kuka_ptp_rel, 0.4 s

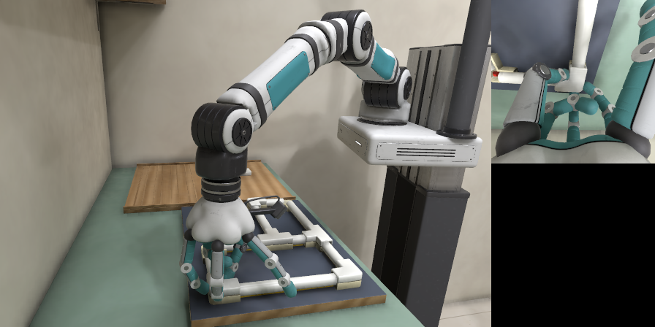R joints -51 64 53 1 60 -4, 509 568 46, 1 4 -100, 57 82 4, 30, tips 0 -22 145, 111 -36 130, 15 19 147, -12 19 146, 20 6 93. Torso joints 728. Base. Camera 468 1035 387, 1 -96 -28, -100 -1 3

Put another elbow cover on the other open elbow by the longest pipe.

GRIP(48.5)
SET_thumb({thumb_x 0.0, thumb_y -21.8, thumb_z 2.8})
SET_middle({middle_x 11.8, middle_y 14.3, middle_z 4.3})
SET_ring({ring_x -10.9, ring_y 10.2, ring_z 2.0})
